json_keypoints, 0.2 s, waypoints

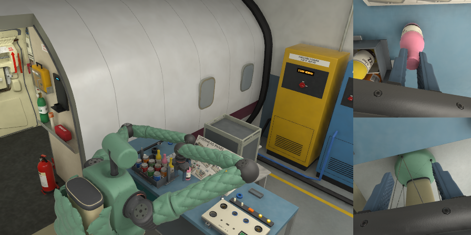R 500 -65 240, 0 0 -100, 0 -100 0, 60. L 740 84 139, 0 0 -100, -25 -97 0, 16. Base. Camera -604 -1103 1447, 63 62 -46, 71 -70 3
{"right": {"points": [499.7, -64.8, 360.4, 499.7, -24.9, 240.4, 500.0, -104.9, 240.5]}, "left": {"points": [740.1, 84.9, 258.7, 735.5, 67.1, 138.8, 744.7, 101.9, 138.6]}, "base": [0.0, 0.0, 0.000]}

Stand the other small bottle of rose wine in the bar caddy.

{"right": {"points": [500.5, -65.0, 360.3, 499.9, -25.2, 240.2, 500.9, -105.2, 240.4]}, "left": {"points": [739.9, 85.2, 281.8, 737.2, 75.8, 161.8, 742.4, 95.1, 161.9]}, "base": [0.0, 0.1, 0.001]}
